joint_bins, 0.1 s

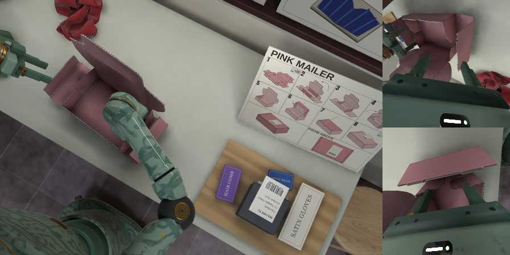R joints 79 15 -74 84 111 -121 23, 511 -43 83, 3 0 -100, -100 9 -3, 76. L joints 85 71 -80 103 132 -64 18, 507 268 159, 26 -64 -73, 44 75 -50, 75. Torso joints 316. Base. Camera 381 -339 1135, 20 14 -97, 52 -86 -1

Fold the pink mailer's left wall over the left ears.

128 128 128 128 128 128 128 180 121 129 127 124 128 139 127 173 128 128 128 128
